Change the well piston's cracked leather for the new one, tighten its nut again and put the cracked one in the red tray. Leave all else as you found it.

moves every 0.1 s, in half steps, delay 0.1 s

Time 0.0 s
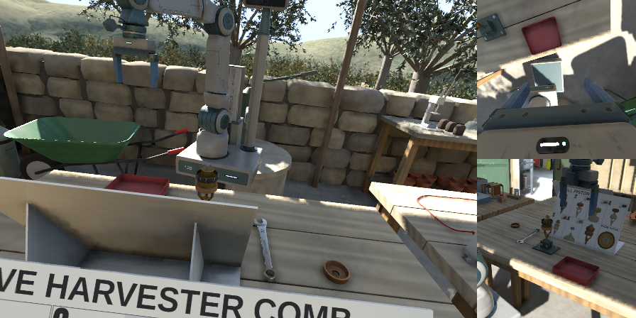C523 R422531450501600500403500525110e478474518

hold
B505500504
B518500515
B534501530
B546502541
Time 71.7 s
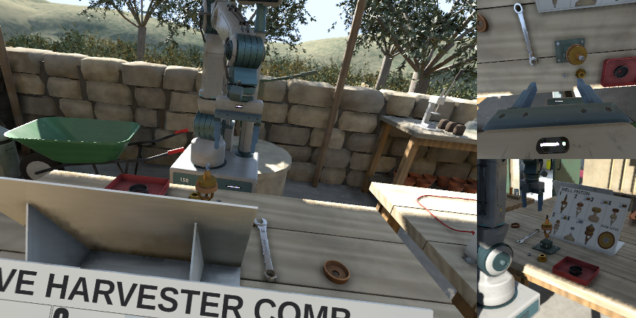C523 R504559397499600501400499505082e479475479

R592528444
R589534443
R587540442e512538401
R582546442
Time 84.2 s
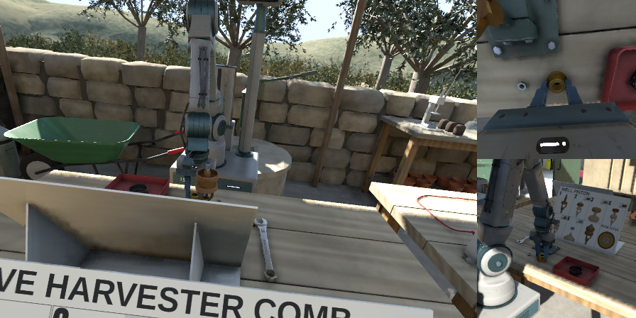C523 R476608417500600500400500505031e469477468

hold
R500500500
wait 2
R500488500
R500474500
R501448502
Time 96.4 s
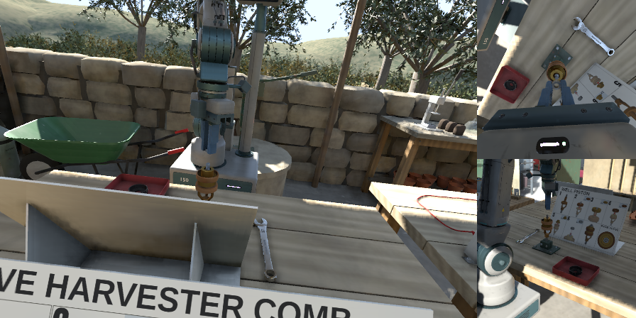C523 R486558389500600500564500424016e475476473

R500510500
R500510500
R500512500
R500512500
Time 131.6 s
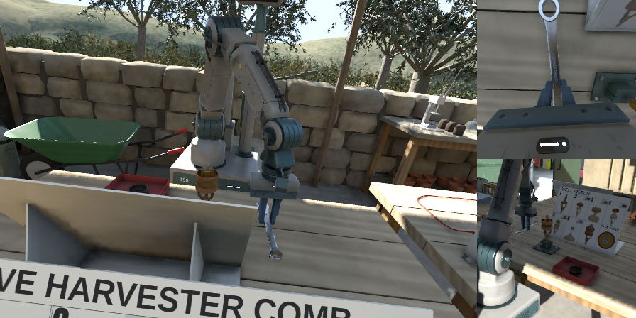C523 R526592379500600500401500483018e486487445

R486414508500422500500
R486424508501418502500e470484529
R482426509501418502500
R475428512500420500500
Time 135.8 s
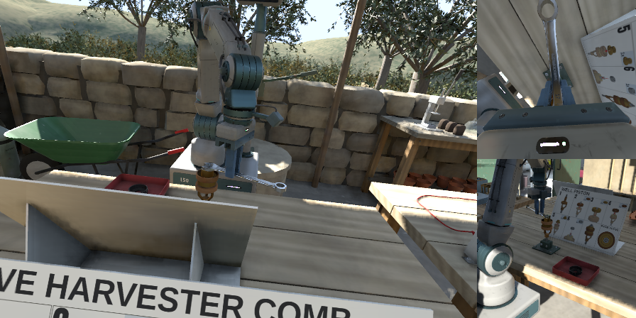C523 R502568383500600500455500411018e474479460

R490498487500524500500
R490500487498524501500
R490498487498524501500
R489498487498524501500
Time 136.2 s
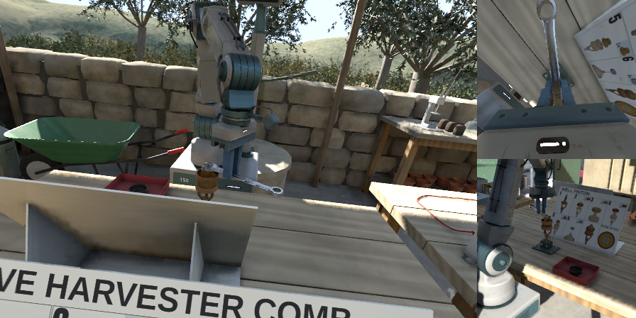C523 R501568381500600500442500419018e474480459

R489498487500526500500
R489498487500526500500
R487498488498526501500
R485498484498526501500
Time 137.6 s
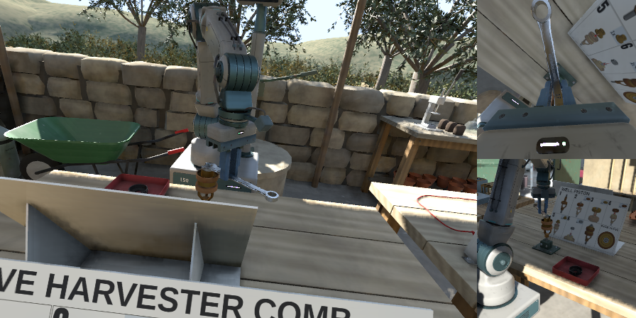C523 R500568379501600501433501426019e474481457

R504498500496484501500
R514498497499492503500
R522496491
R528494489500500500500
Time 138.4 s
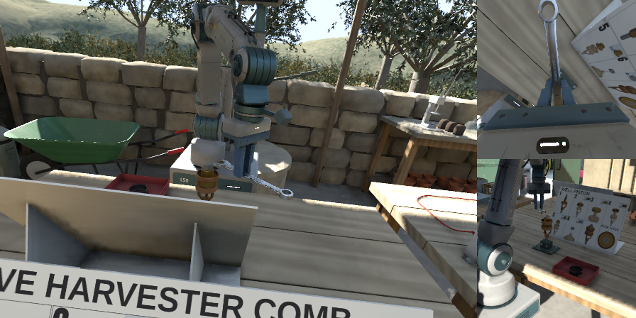C523 R509563377500600499430500428018e476481456

R549522500500540500500
R548552502500552500500
R546580501499564498500
R541594501499570498500
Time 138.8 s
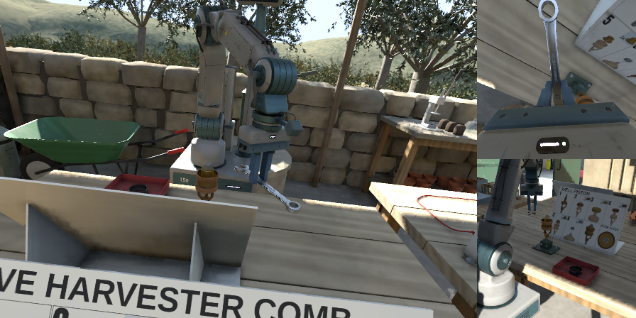C523 R518570377499600500412499452018e480483452

R536602503499568498500
R531604503500560500500
R520600501500540500500
R511594500
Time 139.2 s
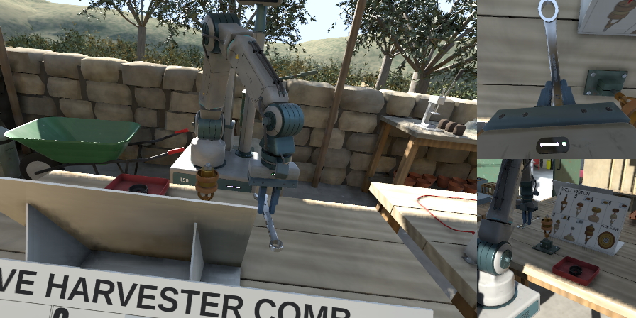C523 R526594378499600500400499499018e487489441

R503576501497504499500
R501556502
R500538500
R500528500
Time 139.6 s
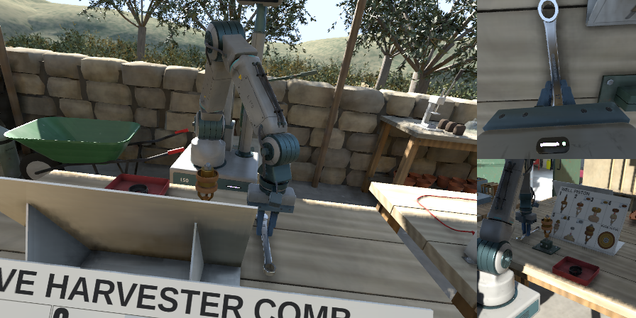C523 R526608378500600499400500501018e490494436

R500518500
R501510502
R500506500
R500502500
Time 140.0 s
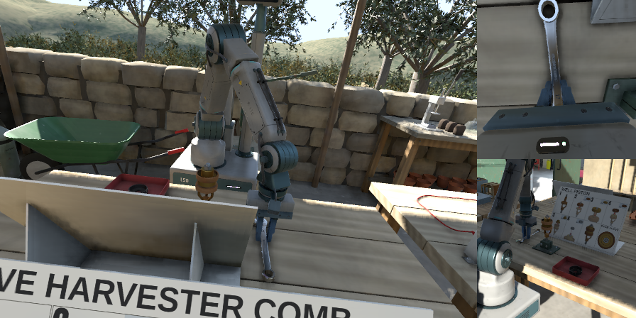C523 R526611378500600499400500501018e490495435

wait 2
R500500500503500501522
hold
R500500500500500500500
hold
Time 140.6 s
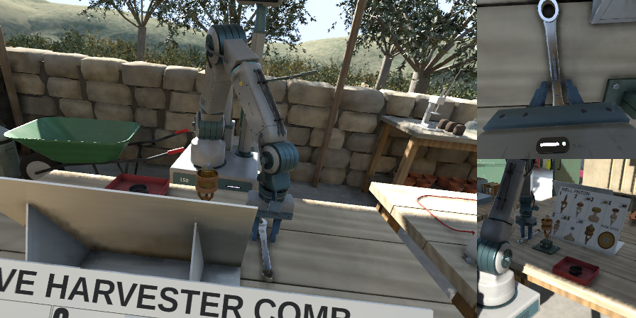C523 R526611378499600500400499501040e490495434

R500498500
R500488500
R500472500
R498450501
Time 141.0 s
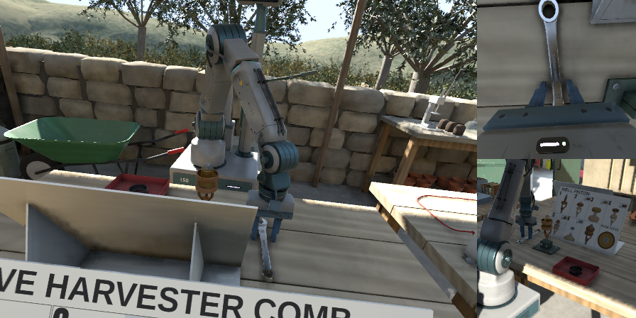C523 R526609378499600500400499501040e490494436

R498428501500500500540
R501410502
R501402502
R500404500
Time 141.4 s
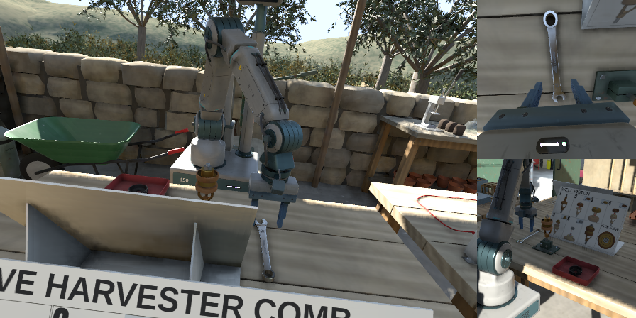C523 R526596378499600499400499501073e488489441

R500414500
R500432500
R500452500
R500470500
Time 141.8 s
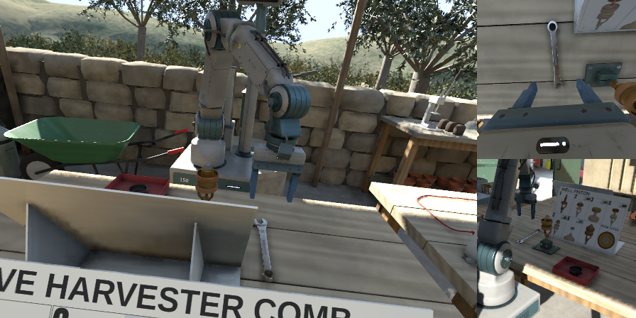C523 R526577378499600499400499501080e486485450

R500482500
hold
hold
hold
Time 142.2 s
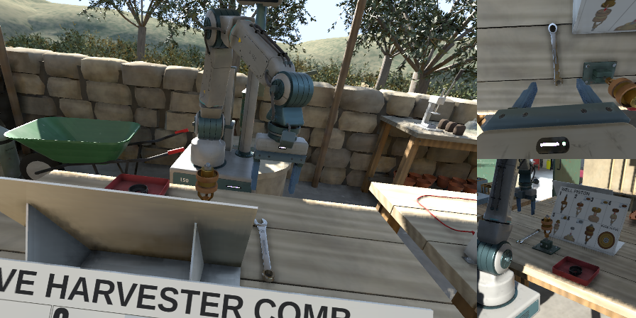C523 R526573378499600500400499501080e486484450

hold
hold
hold
hold
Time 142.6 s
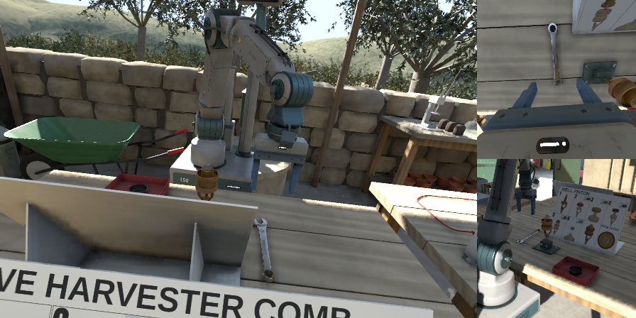C523 R526573378499600500400499501080e486484450

hold
hold
hold
hold
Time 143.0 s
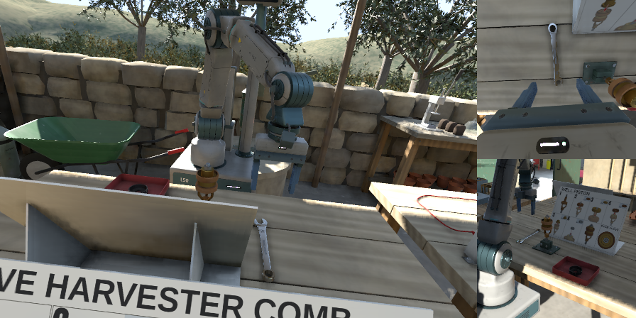C523 R526573378499600500400499501080e486484450

done
